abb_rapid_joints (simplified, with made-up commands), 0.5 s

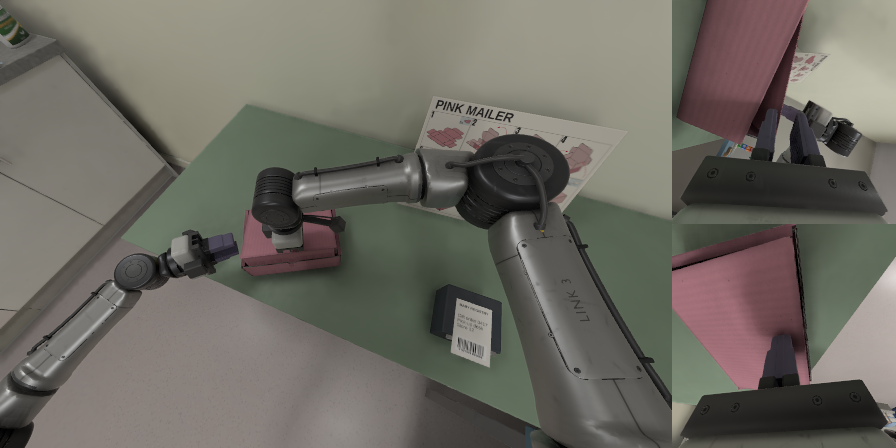R joints 95 3 -100 96 94 -80 -4, 433 97 129, 0 0 -100, -99 -11 0, 0. L joints -1 61 -15 120 131 -34 -149, 429 250 115, 42 -90 -12, 30 1 95, 20. Torso joints 252. Base. Head 0 62. Camera 224 1 603, 47 0 -88, 0 -100 0
T_ROB_R: MoveAbsJ [95.2,3.3,-100.3,96.4,94.1,-79.5,-4.3], v10, fine, tool0;
T_ROB_R: g_MoveTo 0.0;
T_ROB_L: MoveAbsJ [-0.9,61.0,-14.6,119.6,131.5,-33.7,-149.4], v10, fine, tool0;
T_ROB_L: g_MoveTo 20.0;
Set_torso [252.5];
Set_base [0.0,0.0,0.0];
Set_head [0.1,61.9];

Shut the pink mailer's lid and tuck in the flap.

T_ROB_R: MoveAbsJ [91.7,2.9,-103.4,96.6,90.2,-76.6,-3.8], v100, fine, tool0;
T_ROB_L: MoveAbsJ [-5.5,60.3,-8.5,119.7,131.8,-36.8,-149.6], v50, fine, tool0;
Set_torso [251.4];
Set_head [0.3,61.9];
